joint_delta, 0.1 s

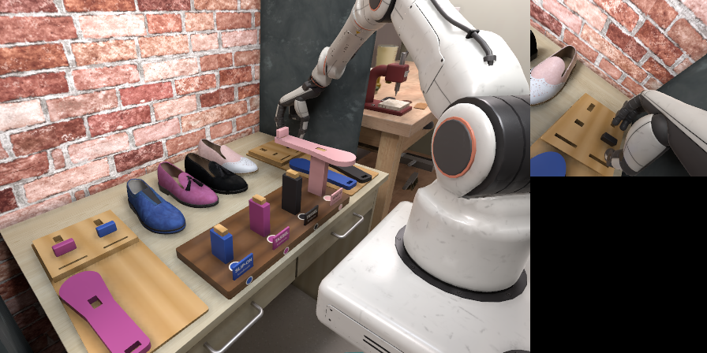R joints 41 54 67 30 43 -81, 707 -426 78, -1 0 -100, 100 0 -1, 53, tips 21 29 176, 34 103 178, 9 103 178, -14 57 94, -30 55 85. Torso joints 508. Base. Camera 28 453 495, 60 -64 -48, -73 -68 0

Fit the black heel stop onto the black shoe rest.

R501506494509504488499t500500500m500501500r500500500l500500500 B500500500
